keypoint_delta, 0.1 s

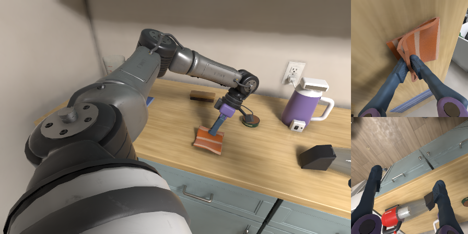R 339 280 136, 0 100 0, -43 0 90, 100. L 143 467 530, -42 90 -16, -32 -31 -90, 3. Camera 1386, 0 60 80, 100 0 0

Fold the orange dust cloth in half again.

R500500500 L500500500487488464513512536
